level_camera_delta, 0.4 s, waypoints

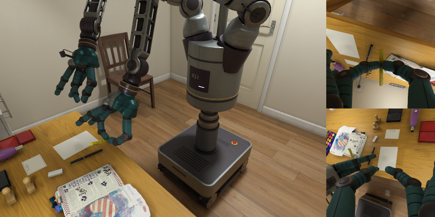R -399 447 851, -11 81 -58, -80 28 54, 29, tips 0 -30 232, 37 164 207, 0 27 234, -37 165 206. L -255 580 688, -41 85 -32, 81 18 -56, 3, tips 0 19 208, 37 -154 214, 0 -13 211, -37 -155 214. Camera 1413, -1 52 85, 100 2 0

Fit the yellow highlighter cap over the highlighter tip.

R499500504503501501500t500500500i500500500m500500500r500500500 L516516488520470497497t500488492m500516491r500500500
